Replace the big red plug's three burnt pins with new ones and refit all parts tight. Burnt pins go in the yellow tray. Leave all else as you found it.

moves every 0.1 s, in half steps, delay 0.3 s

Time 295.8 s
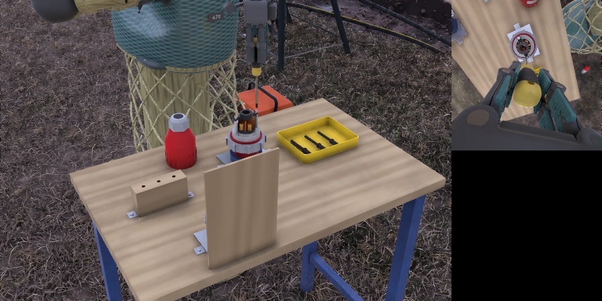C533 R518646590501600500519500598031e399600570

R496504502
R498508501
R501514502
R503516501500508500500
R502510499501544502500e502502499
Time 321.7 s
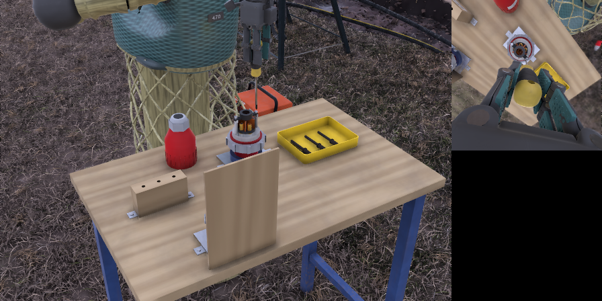C533 R518647590500600500554500584031e400605569

R502504504
R501508502
R500512500
R500514500500508500500
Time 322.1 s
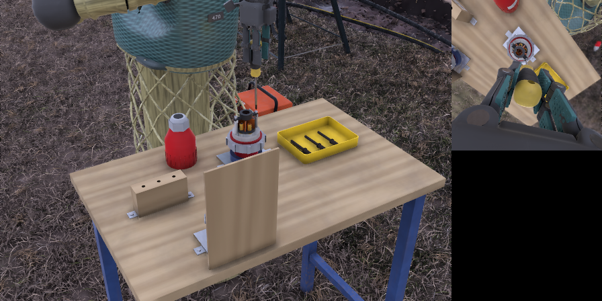C533 R517647590500600500554500584031e400605569

R502508499501544502500e497500499
R502506499503580501500e496494502
R502506499503598501500e497490503
R503506501500604500500
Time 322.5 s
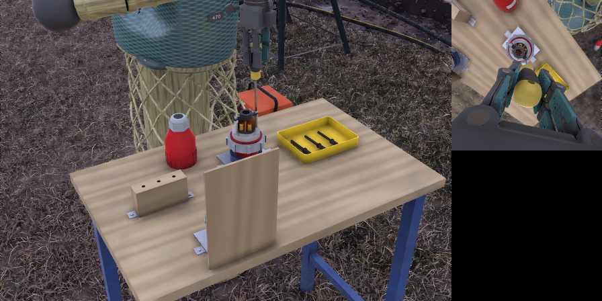C533 R517649590500600501556500583031e399605569

R503506501500604500500e495486504
R503506501500604500500
R502506499502604499500e495488504
R502506499502604499500
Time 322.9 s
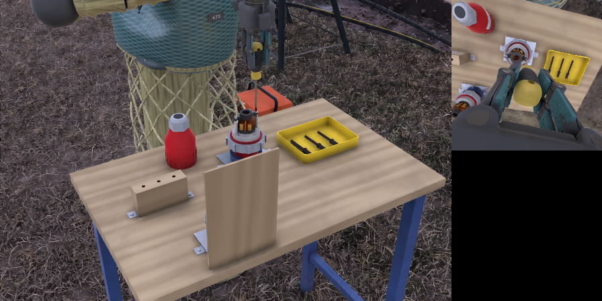C533 R518649590500600501596500529031e399602570

R502506499500604500500e495486504
R502506499500604500500
R502506499500604500500e495486504
R500506500500604500500
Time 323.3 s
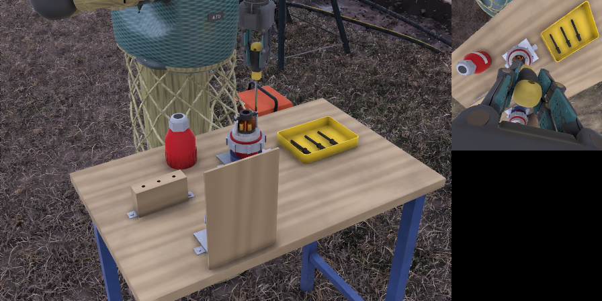C533 R518649590501600501588500453031e398598571

R500506500500604500500e496482506
R500506500500604500500
R500506500500604500500e501482506
R500506500501604502500
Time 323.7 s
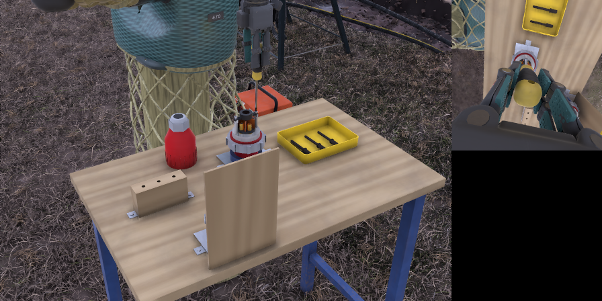C533 R518649590501600500521500402031e397593573

R500506500501604502500e502480505
R500506500501604502500
R498506501501604502500e503480507
R499506503501604502500e501482506
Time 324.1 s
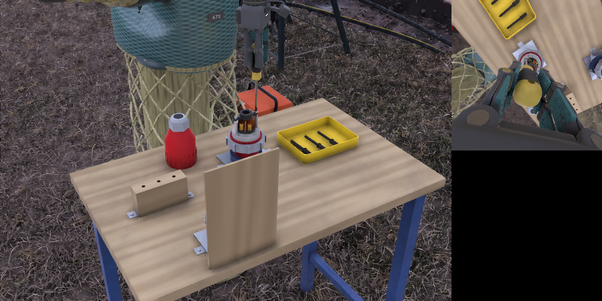C533 R517649589501600499446500416031e397588574

R499506503501604502500e503480507
R501506502501604502500
R501506502501604502500e504476509
R501506502501602502500
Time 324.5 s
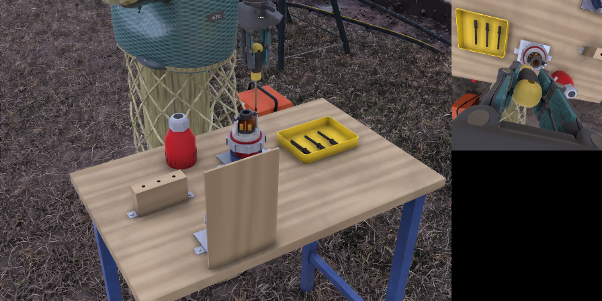C533 R517649590500600499405500469031e397585576

R501506502500568500500e502486505
R499506503500528500500
hold
R500506500
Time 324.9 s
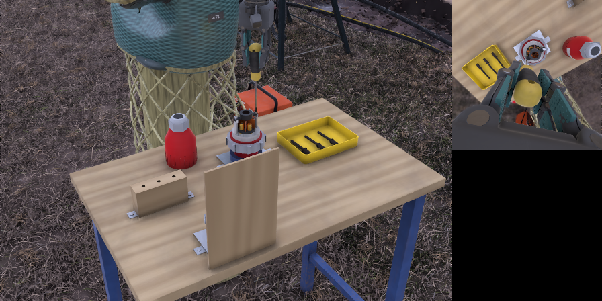C533 R517649590499600499410499544031e398578578

hold
R501498502
R501488502500496500500
R500484500498464501500e499504498
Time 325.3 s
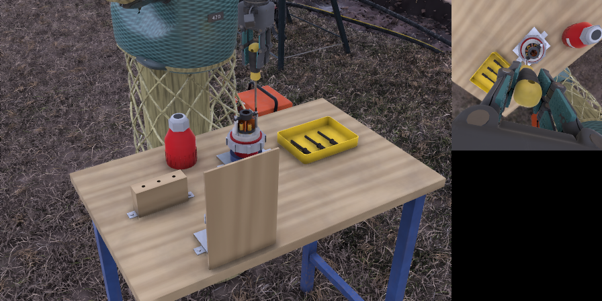C533 R517649590499600499416500555031e398578578

R500488500498424501500e499518492
R502496499500404500500e497526488
R504500498500400500500
R502500499499398498500e496526491
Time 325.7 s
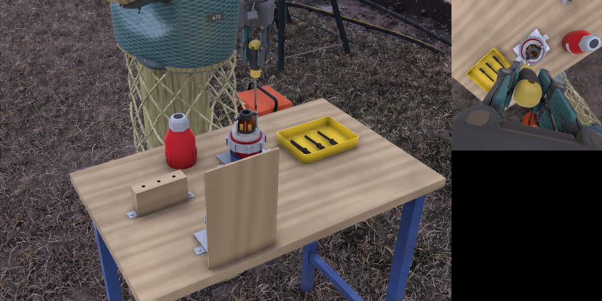C533 R517647590499600498404500529031e398579578

R501498502499396498500
R501500502500398500500e498528490
R503498501500398500500
R503500501500398500500e500526491
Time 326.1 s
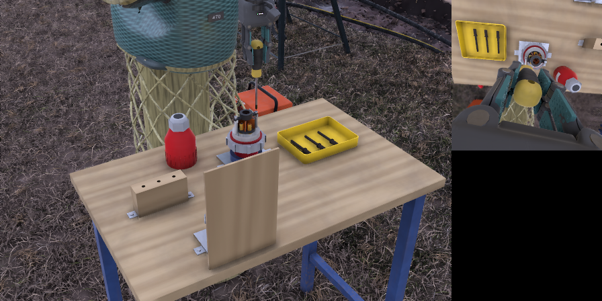C533 R517647589501600499411500454031e397585576

R503498501499398498500
R501502502497396499500e500526491
R501500502497396499500
R503500501500398500500e503524492
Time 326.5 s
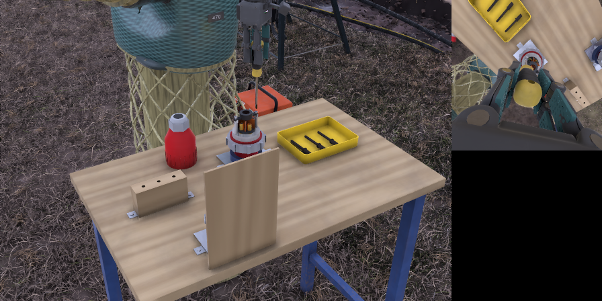C533 R518647590501600500460500408031e397589574

R501498502500398500500
R501500502500398500500e503524492
R501498502500398500500
R501500502500398500500e506520493
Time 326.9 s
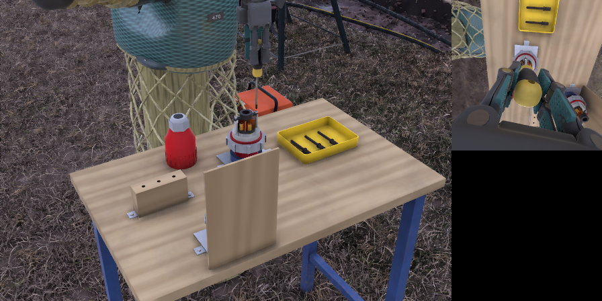C533 R518647590502600501545500411031e397595572

R501500502497396499500e504520494
R501500502499396498500e504522494
R499498503500398500500
R501500502500398500500e506522493
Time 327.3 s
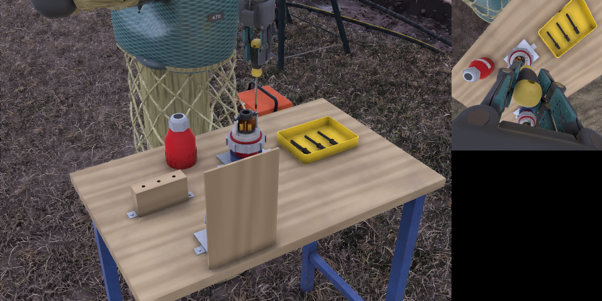C533 R518647590501600502591500459031e398598571

R501500502499398498500
R500500500499398498500e505518496
R498498501498398501500
R501500502498424501500e506516495
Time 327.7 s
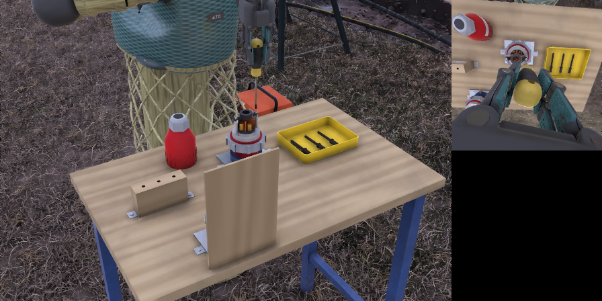C533 R518647590500600502594500535031e399602570

R501500502500466500500
hold
R500498500
R501498502500500500500
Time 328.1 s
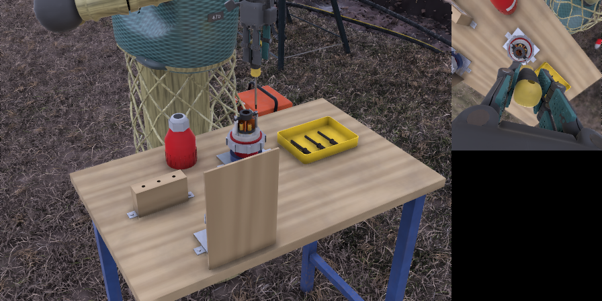C533 R517647590499600501556500583031e400606569

hold
R503500501
R501504502
R501508502
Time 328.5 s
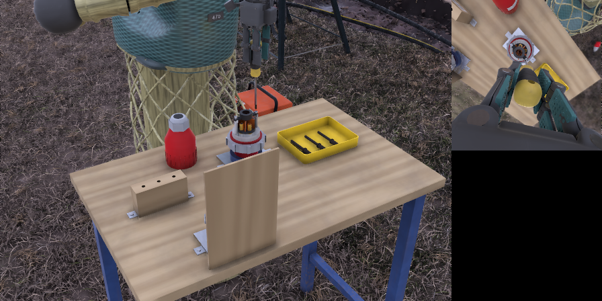C533 R517647590499600501555500584031e400606569

R501512502
R501514502500510500500
R500510500500546500500
R502506499500584500500e495492502
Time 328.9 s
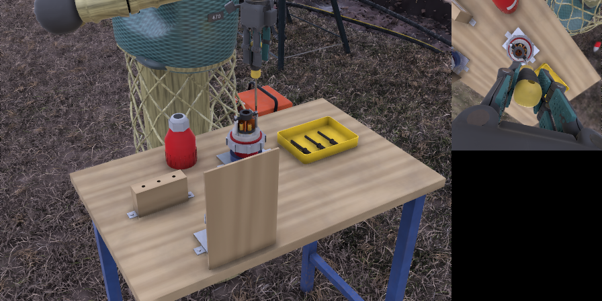C533 R518649590499600501555500584031e401607569

R502506499500600500500
R502506499500602500500e495488504
R502506499500604500500
R502506499500604500500e495486504
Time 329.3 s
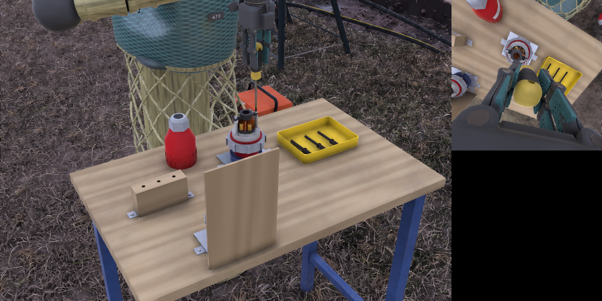C533 R518649590500600501585500553031e400606569

R502506499500604500500
R502506499500604500500e495486504
R502506499500604500500
R502506499500604500500e495486504
